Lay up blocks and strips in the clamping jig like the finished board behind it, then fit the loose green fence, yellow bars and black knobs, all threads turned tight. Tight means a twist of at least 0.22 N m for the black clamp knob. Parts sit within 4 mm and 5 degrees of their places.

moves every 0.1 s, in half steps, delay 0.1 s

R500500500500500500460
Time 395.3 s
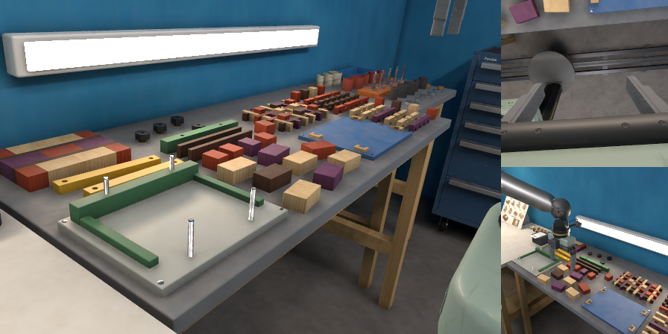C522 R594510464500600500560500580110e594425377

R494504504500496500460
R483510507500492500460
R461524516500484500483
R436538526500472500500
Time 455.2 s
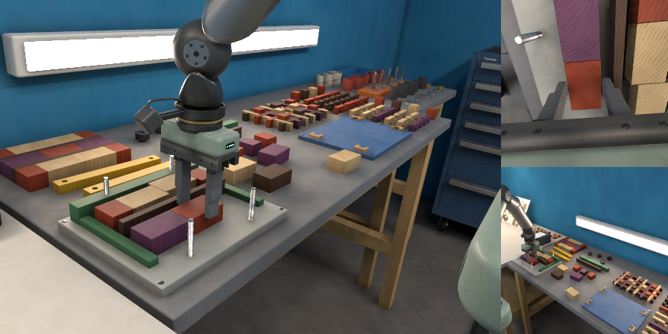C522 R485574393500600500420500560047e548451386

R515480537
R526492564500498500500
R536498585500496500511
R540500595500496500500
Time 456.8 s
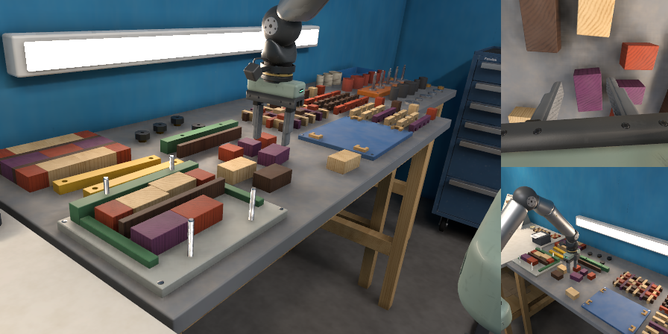C522 R517570467500600499414500551058e567450423

R510510525
R502504510502498501500
hold
hold
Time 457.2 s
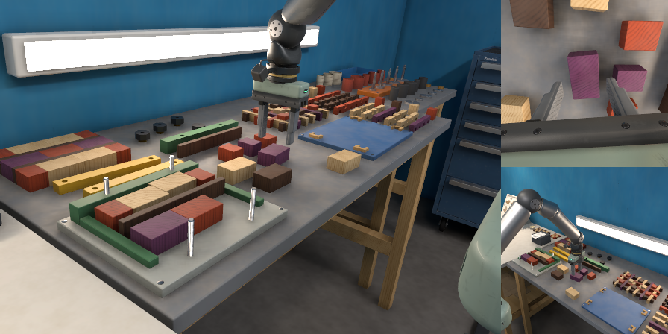C522 R519572472500600500413500550058e568452427

hold
R500510500
R500522500
R500534500501502498500
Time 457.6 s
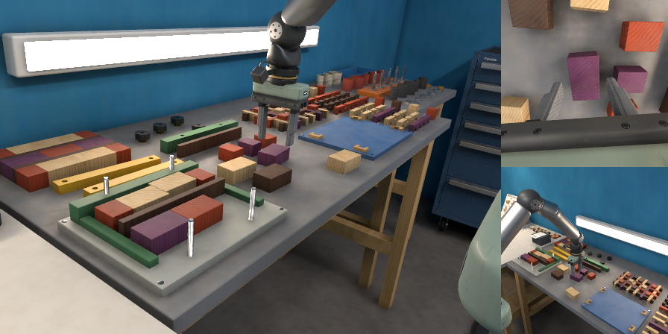C522 R519573472500600500413500550058e568453427

R500536500
R500528500
R500516500
R500508500
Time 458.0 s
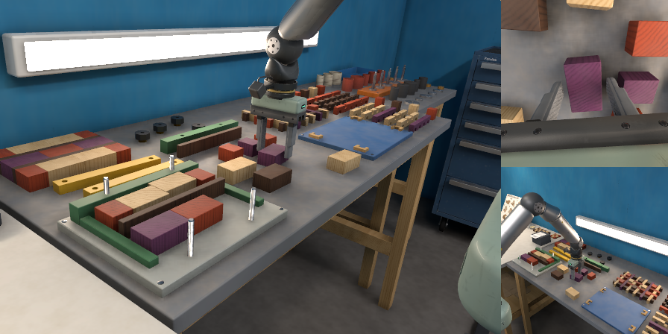C522 R519580472501600500414500551058e565456429

hold
hold
hold
R500500500500500500460
R500500500500500500460
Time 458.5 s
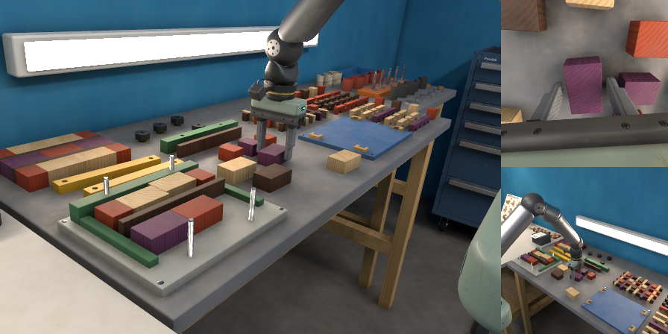C522 R519581472500600500414500551058e565457430

R500500500500500500460
R500500500500500500490
R498492499500500500490
R499476497500500500490
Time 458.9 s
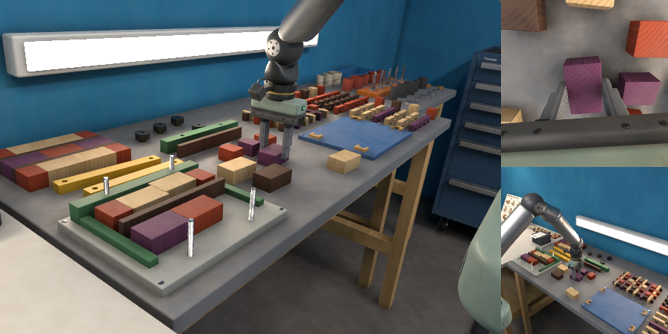C522 R519581472501600500414500551043e565457430

R494456481
R485434457500502500500
R476436430500504500500e505456440
R470460412500504500500e494466439
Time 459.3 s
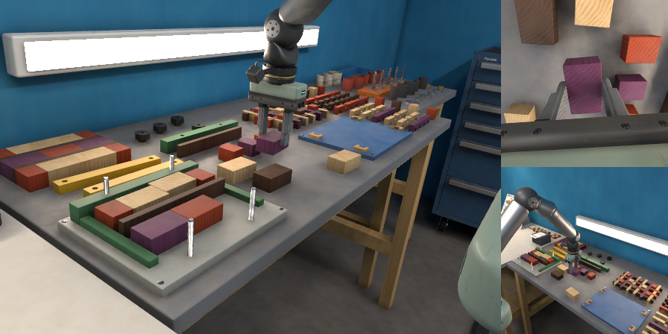C522 R516570465500600501414500552043e567451424

R467482404498506499500e489476446
R467494404498506499500
R466498401500504500500
R465500403500504500500
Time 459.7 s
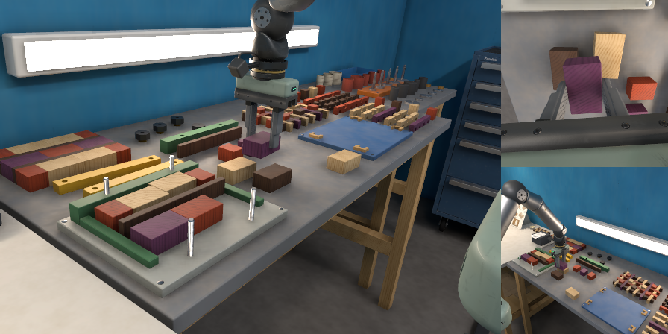C522 R509566444500600500416500555043e565445412

R468500402500506500500
R467500404
R467500404497504501500
R468500406497506501500
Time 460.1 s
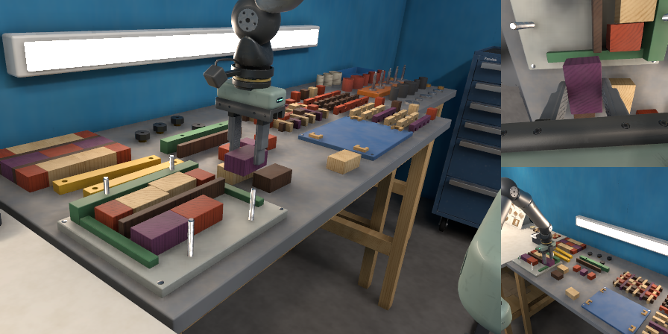C522 R503566425500600501418500557043e562443401

R473502424500504500500
R483508449500502500500
R490510475
hold
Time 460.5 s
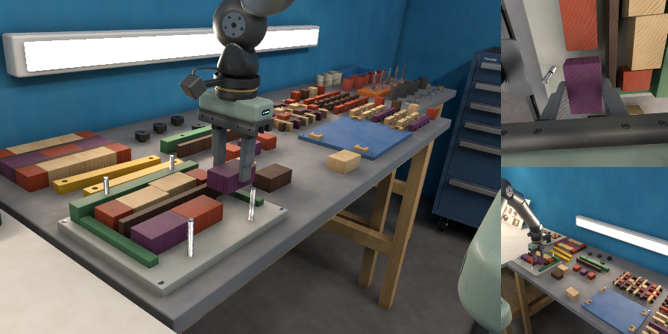C522 R497567408500600500420500560043e558443394

hold
hold
R500508500
R499518502502500501500
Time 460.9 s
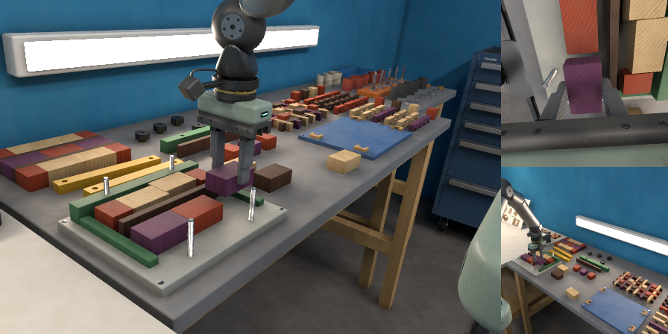C522 R496568407500600500420500560043e558444394

R498528499
R499532497
R498530499
R500524500
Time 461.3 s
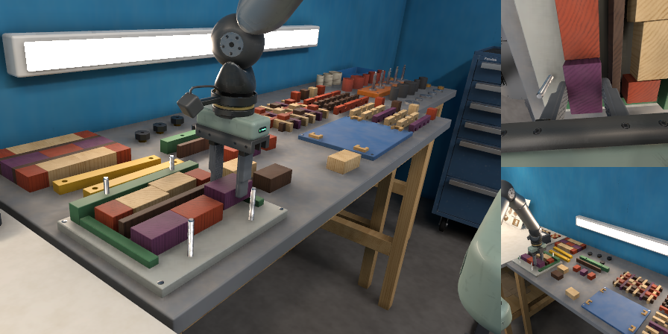C522 R496574407500600500420500560043e555446394

R500516500
R500510500
hold
hold
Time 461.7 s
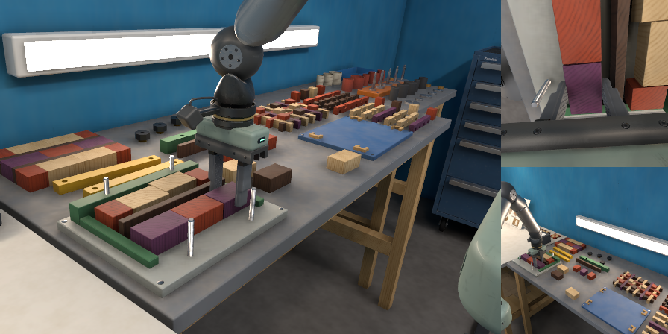C522 R496577407500600500420500560043e552449395

R500502500500500500510
R500502500500500500504
hold
hold
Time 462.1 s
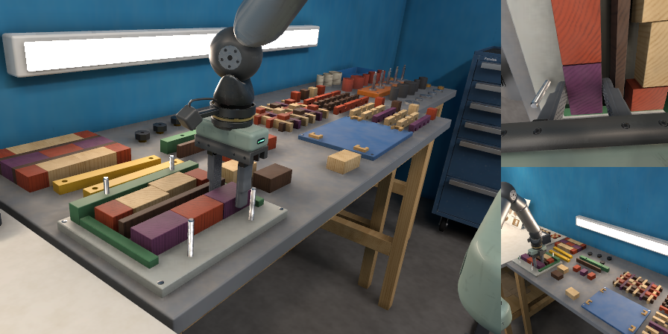C522 R496577407500600500420500560047e552449395

R500496500
R500482500
R501470503
R500470513
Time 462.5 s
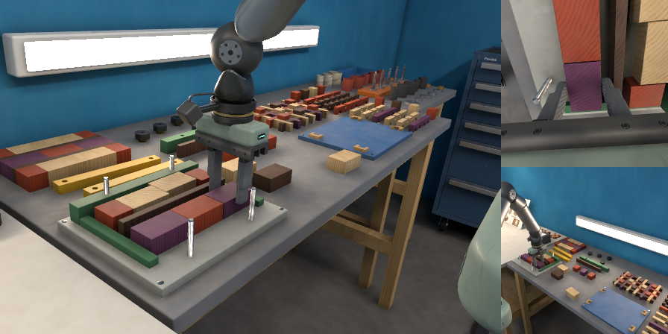C522 R496575407500600500420500560047e553448395

R497474530
R493486559
R493496588500500500479e495514538
R492502603e493520546
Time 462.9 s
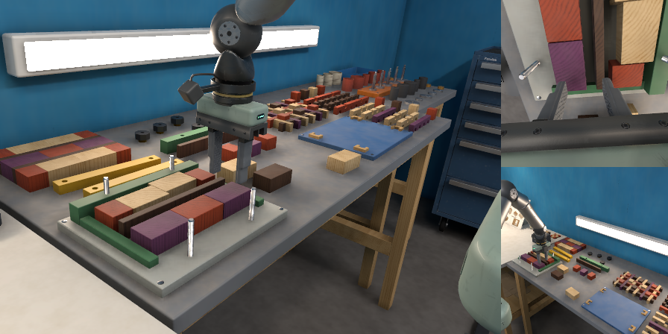C522 R495570417500600500420500560047e556446398

R490500607e495526551
R491500609e496530554
R490500607e496530554
R490500607e493534555
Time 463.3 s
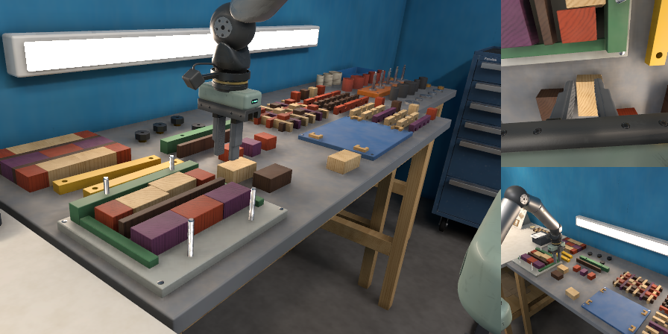C522 R493570441500600500420500560026e555452409

R491502609e493538555
R491502609e494544553
R490500607e494548553
R490500607e494552553
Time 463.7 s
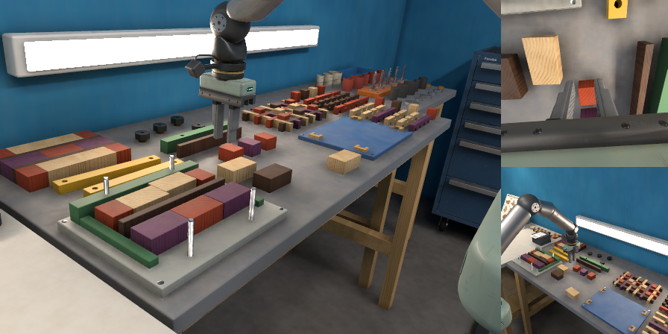C522 R491570465500600500420500560026e553460421

R490500607
R491502605500500500500
R492502598
R494506571
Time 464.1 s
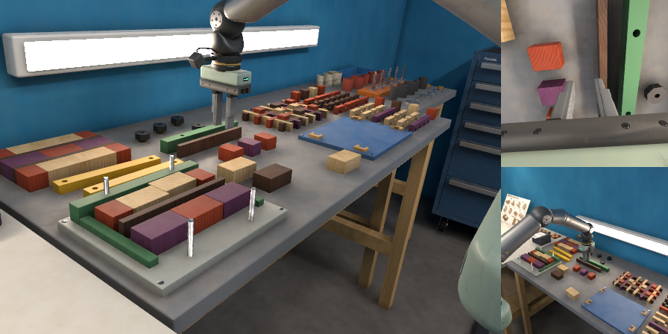C522 R489570488500600500420501560026e552474433

R495510542
R497506519
hold
hold
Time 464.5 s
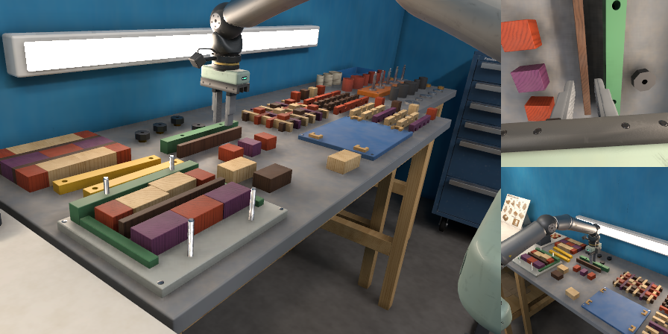C522 R488572496500600500420500560026e551484439

R498500499
R498502499
R498510499
R500522500
R500534500
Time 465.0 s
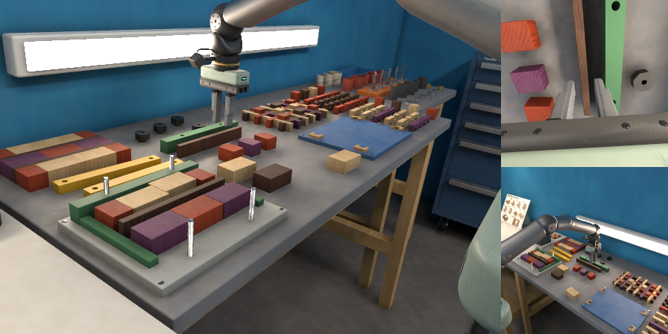C522 R488573496500600500420500560026e551484439

R500538500
R498530499
R498516499
R500508500
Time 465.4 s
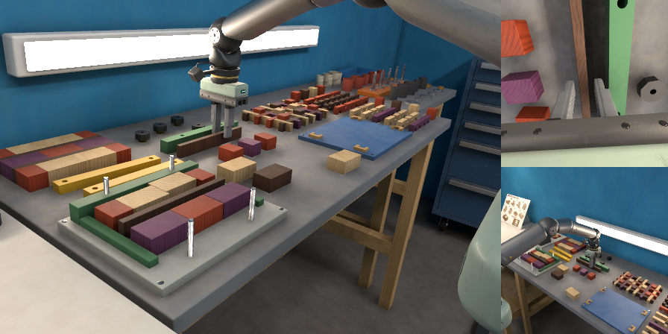C522 R488580496500600500420500560026e550488440

hold
R500500500
hold
R500500500500502500474
hold
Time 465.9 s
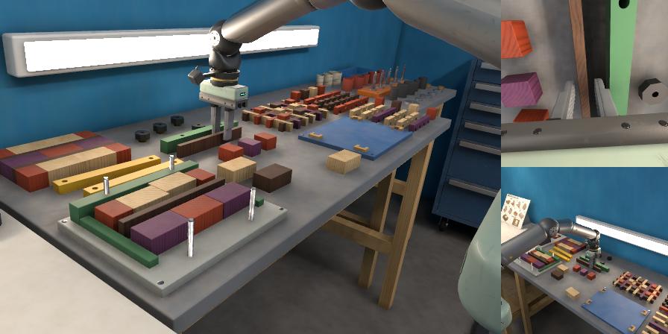C522 R488581496500600500420500560026e550489440

hold
hold
R500498500
R501488498
R501472494
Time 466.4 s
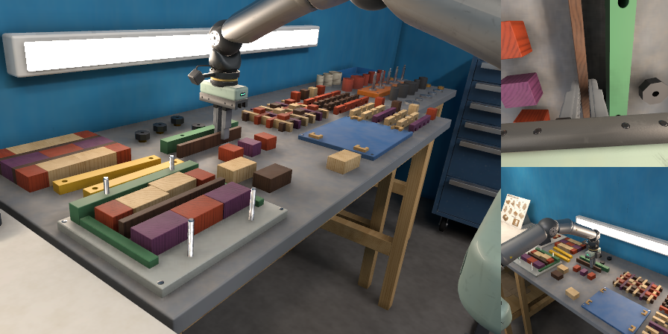C522 R488581496500600500421500561011e550489440

R503446477
R505424453
R508422430
R510436416
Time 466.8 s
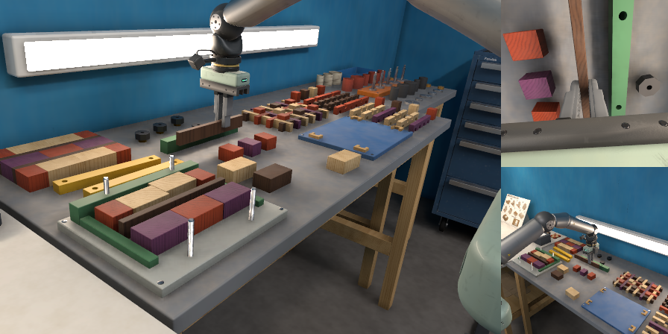C522 R488570491500600500421500561011e552478436

R510460407
R511480405
R510494407
R510498407
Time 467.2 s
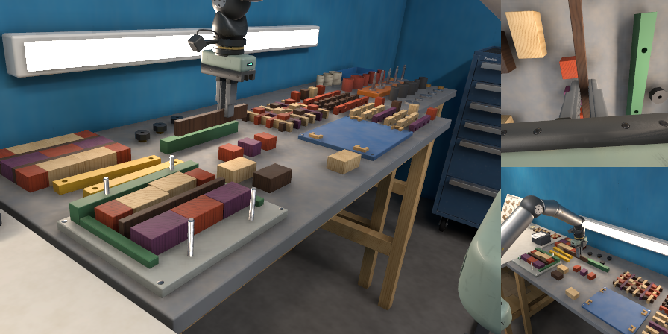C522 R491560471500600500421500561011e556460424

R510500407
R510500407
R511500405
R511500405e508470448
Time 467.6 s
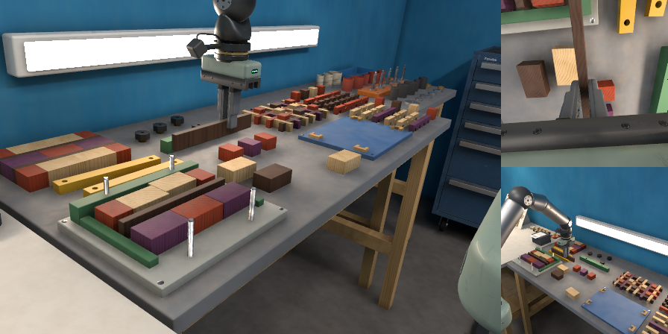C522 R493560450500600500421500561011e559451414

R510500407e507472450
R510500407e509474455
R510498407e510478456
R510498407e510480456
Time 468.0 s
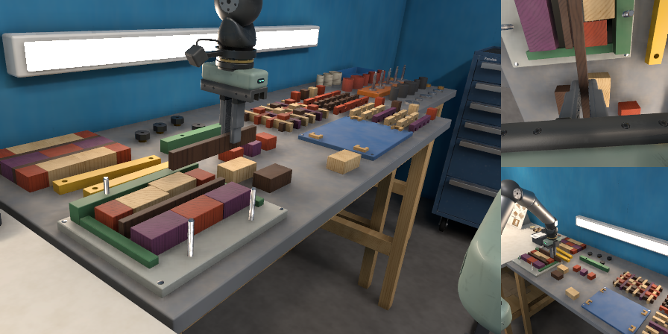C522 R495560429500600500421500561011e560444403

R510500407
R510500407
R509504409
R510510416
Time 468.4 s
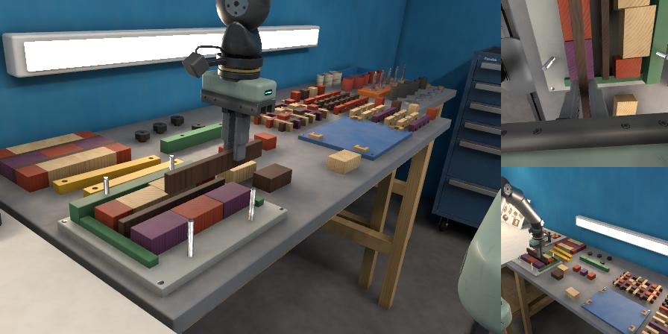C522 R498560408500600500421500561011e563440393

R506522438498498499500
R503534462
R502532483
R500520496
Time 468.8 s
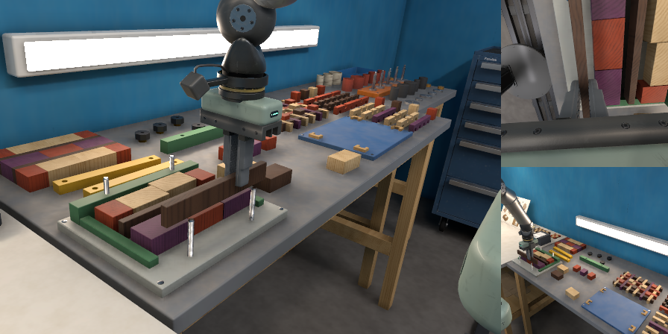C522 R499565394501600500420501560011e561441388

hold
hold
hold
R499510502501502503500
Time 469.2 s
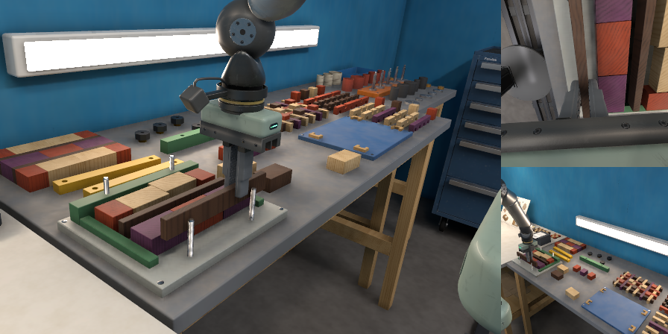C522 R499568394501600500420501560011e559442388

R497520501
R498528499
R500530500
R502530501
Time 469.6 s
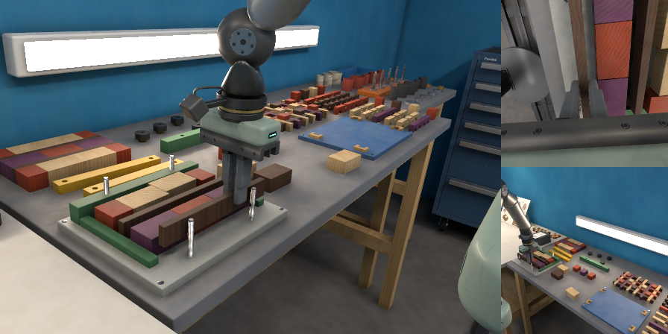C522 R499571394499600500421499561011e557443388

R500526500
R500518500
R500508500
R500504500
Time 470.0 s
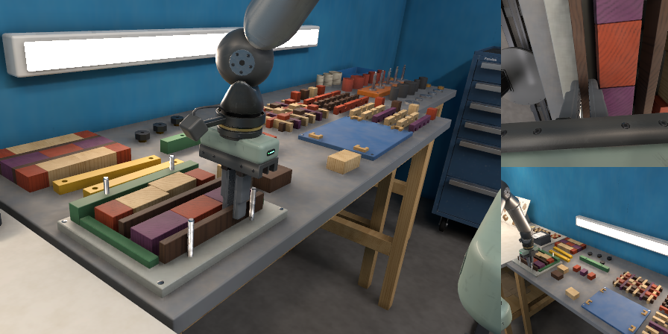C522 R499577394499600500421499561011e554446389

hold
hold
R500502500500500500510
R500502500500500500504
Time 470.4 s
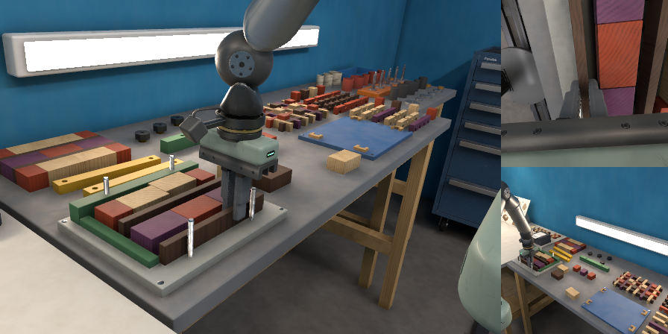C522 R499577394500600500421499561011e553446388

hold
hold
R500490500
R500474500
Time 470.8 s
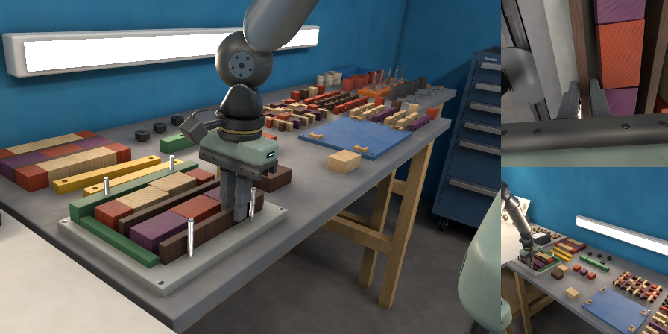C522 R499577394500600500421500561015e553446388

R501466494
R500468482
R500480464
R501494445
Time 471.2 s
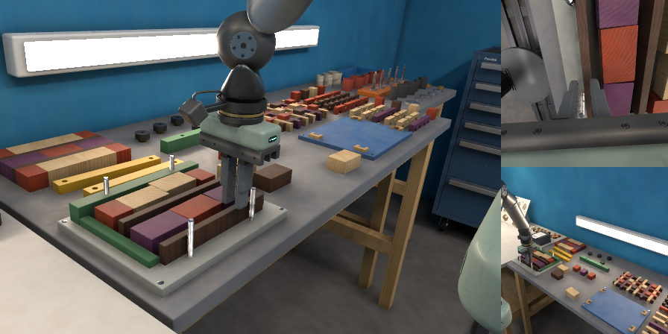C522 R499571391499600500421499561015e557443387

R500514446498498499500
R499536470
R500542491
R501532498
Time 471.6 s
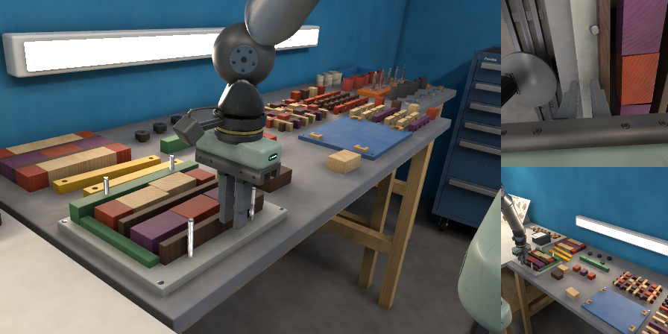C522 R499575382500600500420500560015e555444383

R495518502
R486508511
R477502520
R467500526
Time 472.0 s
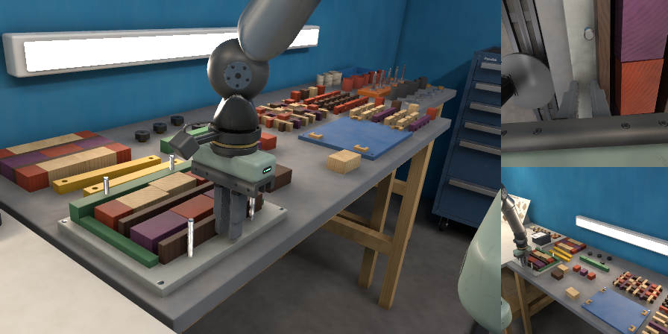C522 R497579384500600500420500560014e551447384

R462500528
R464500527
R472500522
R482500514
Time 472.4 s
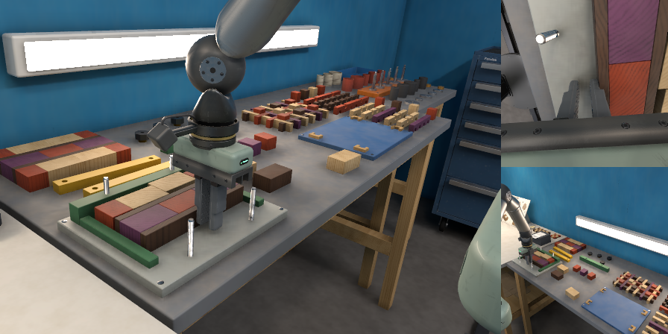C522 R489579389500600499420500560014e548451387

hold
R497500501
hold
hold
R503494499
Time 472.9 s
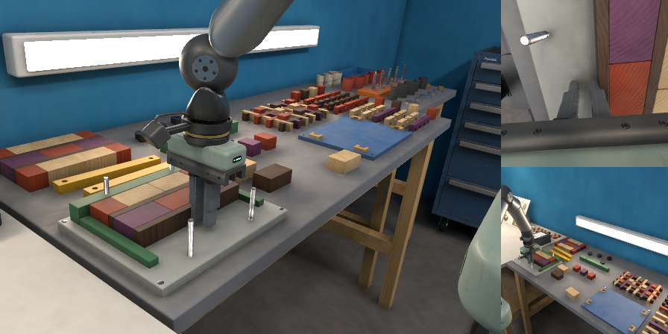C522 R488579391500600500420500560014e547452388

R504486497
R504476497
R503468499e517482488
R502468505500504500500e516484490
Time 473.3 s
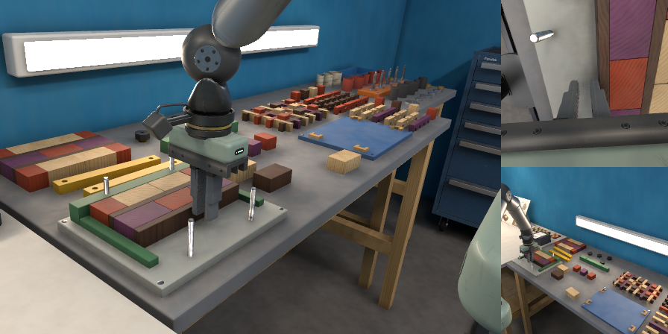C522 R488575390500600500420500560015e549450388

R501474516500510500500e513488500
R504486546500526500500e509494513
R505496576500542500535
R506500601500556500500
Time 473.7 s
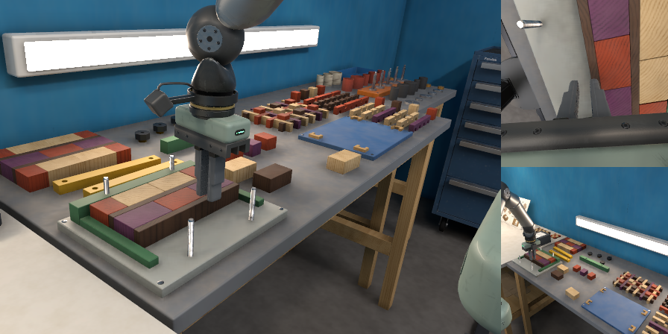C522 R489570395500600500427500568015e552447388

R510500616501564498500
R510500621500566500500
R510500621500568500500
R510500621500568500500
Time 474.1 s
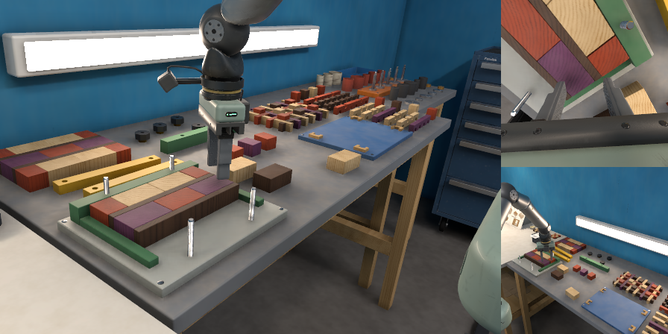C522 R491570423500600500472500596050e552449396

R510502621500566500500
R510500621500566500500
R511500619500566500500
R509500614500562500500
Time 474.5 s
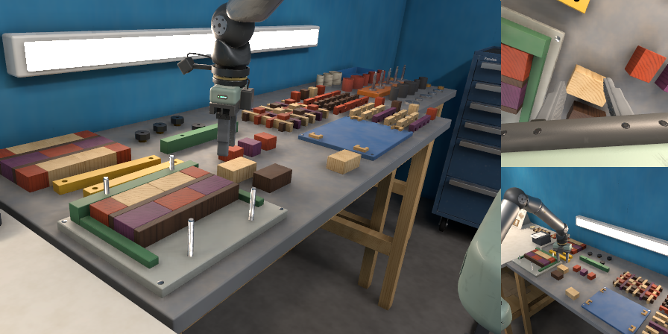C522 R493570450500600499524501597050e550455405

R508502602502556501500
R506506570503540499500
R503510539500522500500
R501508516500510500500
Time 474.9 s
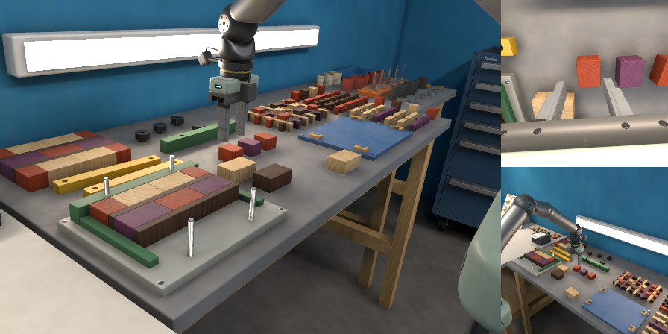C522 R495571469500600500557500582050e547462414

hold
hold
hold
hold
R500510500
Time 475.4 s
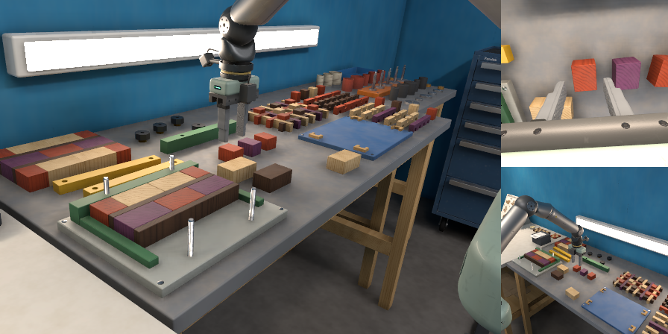C522 R495572470500600500559500581050e547464415

R499522502
R499534502500498500500
R497538501
R498530499
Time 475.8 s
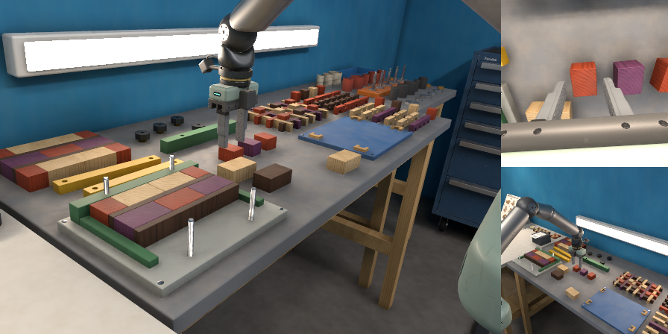C522 R495575470500600500559500581050e546466416

R500516500502500501500
R501506498
hold
hold
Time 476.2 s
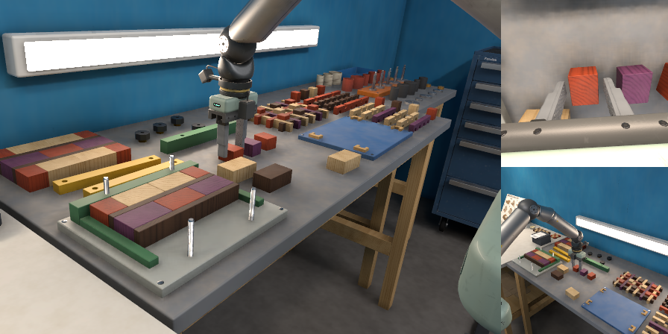C522 R495581470500600500559500581050e544468417

hold
R499500502500500500460
R499500502500500500460
R500500500500500500460
R501500498500500500490
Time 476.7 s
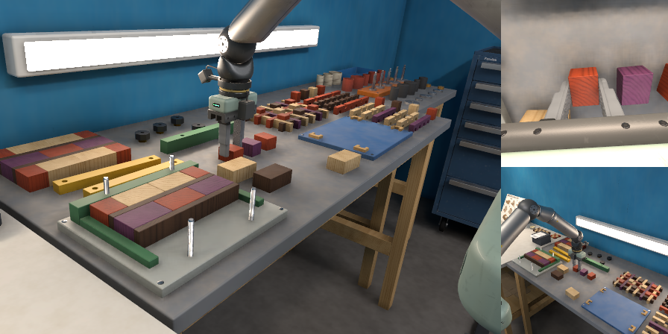C522 R494581470500600501559500581035e544468417

R501492498500500500490
R499478497500500500490
R495458482
R492436458e510458458
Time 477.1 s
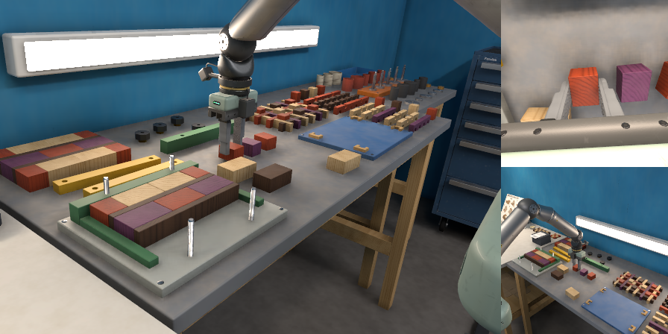C522 R495579470500600501559500581034e545467416

R489436432
R484458414
R481480404
R480492401
